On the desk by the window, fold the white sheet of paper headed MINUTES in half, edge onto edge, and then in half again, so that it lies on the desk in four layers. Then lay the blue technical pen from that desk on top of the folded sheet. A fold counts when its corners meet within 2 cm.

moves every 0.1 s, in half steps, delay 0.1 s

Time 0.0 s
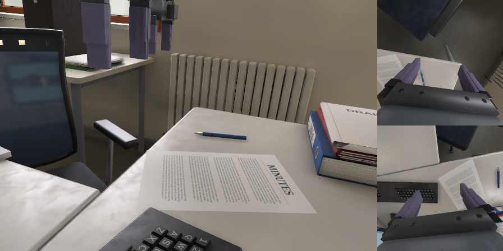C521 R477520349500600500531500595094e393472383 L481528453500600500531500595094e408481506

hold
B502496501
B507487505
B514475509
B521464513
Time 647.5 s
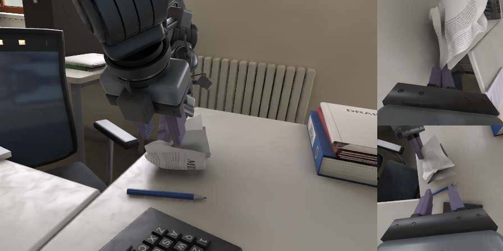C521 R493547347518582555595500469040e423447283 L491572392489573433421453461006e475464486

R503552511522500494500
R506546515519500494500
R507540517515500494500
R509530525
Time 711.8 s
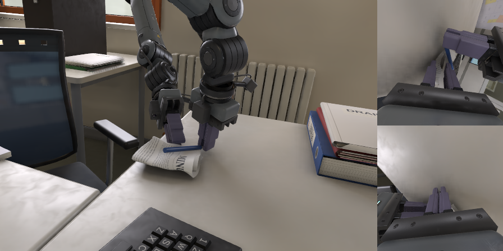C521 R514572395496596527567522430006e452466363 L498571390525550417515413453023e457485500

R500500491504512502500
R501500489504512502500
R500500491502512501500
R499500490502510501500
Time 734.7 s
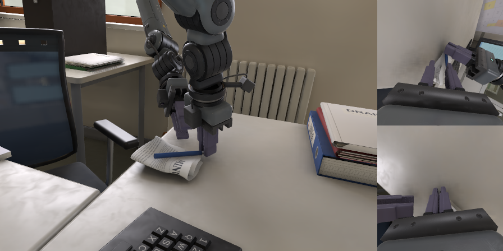C521 R515572389511596525557515419007e452464340 L502566399525553419516415450028e459478507

R503500504500500504500
R503502504500502504500
R505502503
R506500506499502502500
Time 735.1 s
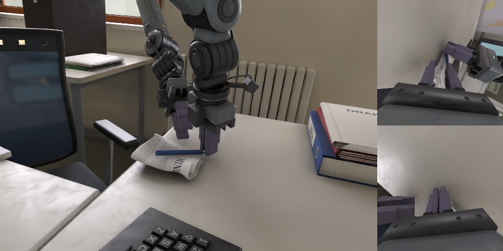C521 R515572389507597525556517419007e453464345 L502566399525553419516415450028e459478507

R506500506500502500500
R504500505500502500500
R504500502500504500500
R503500504
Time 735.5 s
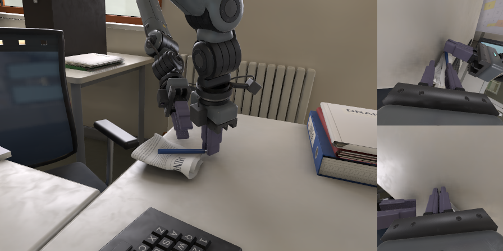C521 R517572390507597525554517418007e453465349 L502566399525553419516415450028e459478507

R503502504
hold
hold
hold
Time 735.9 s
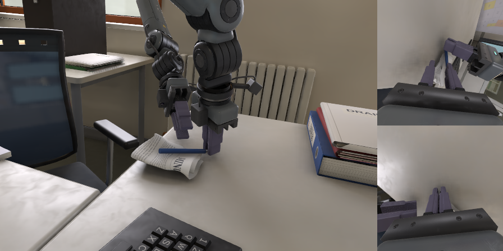C521 R517572391507597525553517417007e453465350 L502566399525553419516415450028e459478507

hold
R500500500501500498500
hold
R501502498502502496500
R500502500503502495500
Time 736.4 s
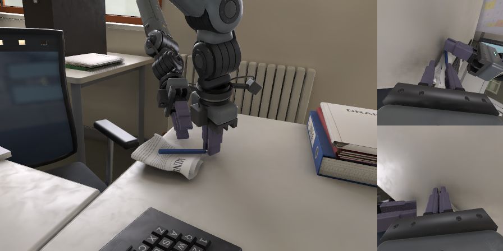C521 R517572391508596525553517417007e453465349 L502566399525553419516415450028e459478507

R499502497
R500502500505500496500
R500504500506500494500
R499504497503502495500
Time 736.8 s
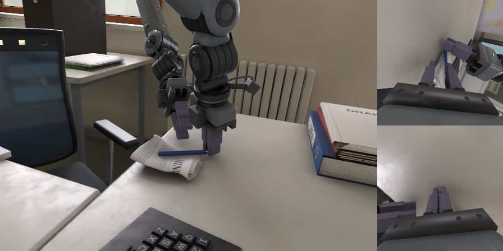C521 R517572391512595527553517417007e452466344 L502566399525553419516415450028e459478507

R499500497
R501500498501500498500
R502500496
R500500496498500499500
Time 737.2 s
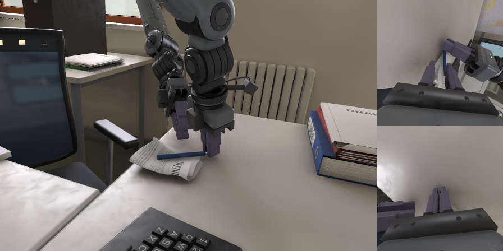C521 R517573391515595529553517417007e452466341 L502566399525553419516415450028e459478507

R501500494
R500500496
R500500496
R500500496
